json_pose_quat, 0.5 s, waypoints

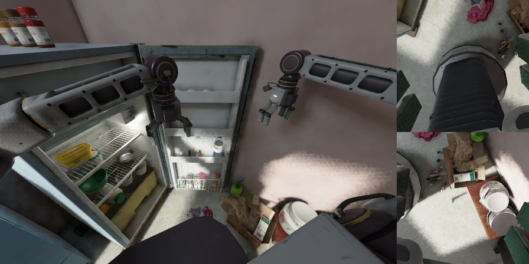R 443 -546 979, 0 0 -100, 0 -100 0, 112. L 499 -95 979, 0 0 -100, 0 -100 0, 112. Head -23 36. Camera 106 -38 1285, 74 -32 -59, -39 -92 0
{"right": {"position": [0.443, -0.546, 0.979], "rotation": [0.001, -1.000, 0.000, 0.001], "gripper": 0.112}, "left": {"position": [0.499, -0.095, 0.979], "rotation": [0.001, -1.000, 0.000, 0.001], "gripper": 0.112}, "head": [-0.403, 0.628]}

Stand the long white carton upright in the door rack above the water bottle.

{"right": {"position": [0.443, -0.546, 0.926]}, "left": {"position": [0.498, -0.094, 0.927], "rotation": [0.001, -1.000, 0.000, 0.000]}}
